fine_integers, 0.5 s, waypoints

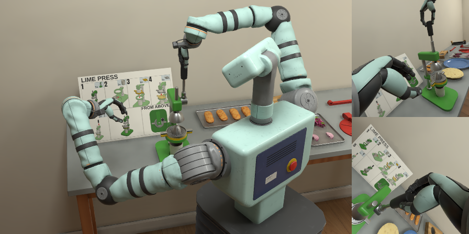R 444 -51 428, -1 0 -100, 93 -37 -1, 19, tips 13 24 104, 17 56 105, 4 54 105. L 460 224 299, -27 -58 -77, -61 72 -34, 27, tips 12 -19 104, 18 -59 105, 4 -59 105. Base. Camera -635 851 1103, 66 -52 -54, -62 -78 0
44450,-5098,42813,-25970,-17613,191,1896,1327,2355,10432,1741,5582,10481,372,5442,10462,46021,22422,29930,7504,-24806,7086,2702,1230,-1927,10442,1752,-5863,10547,379,-5916,10488,0,0,0

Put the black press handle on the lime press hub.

44629,-5133,42894,-31078,-4968,133,396,1415,3895,10017,1726,4808,10275,372,5142,10362,46052,22389,29937,7516,-24817,7063,2719,1222,-1938,10442,1751,-5857,10549,381,-5922,10485,32,48,-1
